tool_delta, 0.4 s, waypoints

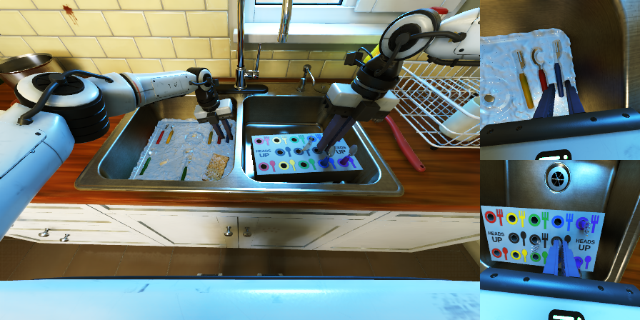R 241 336 313, -10 99 0, 99 10 -3, 7. L -54 471 487, 25 97 7, 97 -25 -5, 23. Base. Head 0 52. Camera 490, 0 79 62, 100 0 0

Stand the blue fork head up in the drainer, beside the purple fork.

R500500499500500500519 L500501501500500500477 B500500500
